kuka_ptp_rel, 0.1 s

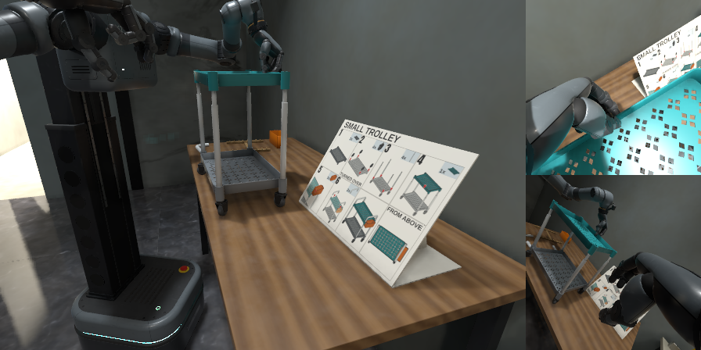R joints -23 68 50 105 131 -88 -53, 399 -451 424, 20 37 -91, 46 78 42, 50, tips 17 13 123, 27 80 125, 6 80 125, -13 40 66. L joints 60 56 -43 122 67 -97 99, 544 81 398, -17 -36 -92, -88 -37 31, 0, tips 17 -42 123, 24 -56 123, 6 -57 124, -14 -43 56. Torso joints 695. Base. Camera 707 -908 413, -17 92 -35, 98 18 0

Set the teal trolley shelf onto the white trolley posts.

L: PTP_REL {A1 -0.72, A2 0.03, A3 -0.45, A4 0.24, A5 -0.78, A6 0.59, A7 0.05}
